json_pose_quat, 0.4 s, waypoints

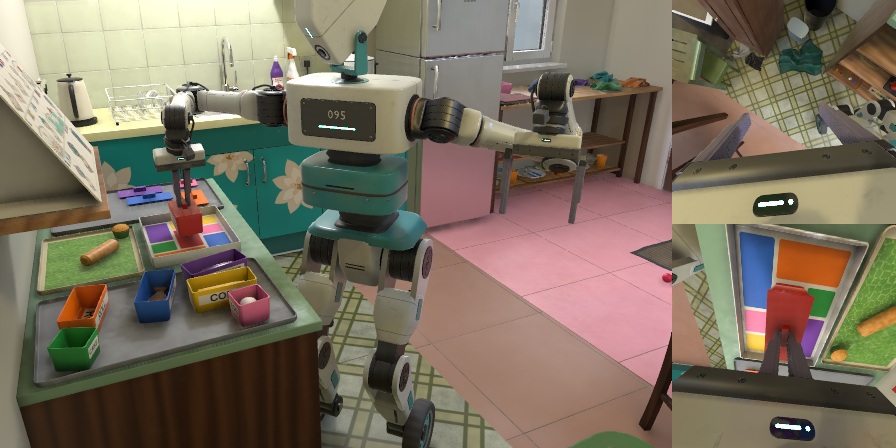R 235 -444 116, -16 -18 -97, 75 -66 0, 13. L 226 499 220, 26 0 -97, 0 -100 0, 128. Base. Camera 1418 600 675, -83 -40 -39, -42 91 -2
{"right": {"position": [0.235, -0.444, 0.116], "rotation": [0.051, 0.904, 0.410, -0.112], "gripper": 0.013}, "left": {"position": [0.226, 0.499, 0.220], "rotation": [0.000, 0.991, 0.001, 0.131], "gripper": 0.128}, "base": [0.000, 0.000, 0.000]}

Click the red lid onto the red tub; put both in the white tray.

{"right": {"position": [0.235, -0.444, 0.081], "rotation": [0.051, 0.904, 0.409, -0.110], "gripper": 0.000}, "left": {"position": [0.225, 0.499, 0.220]}}
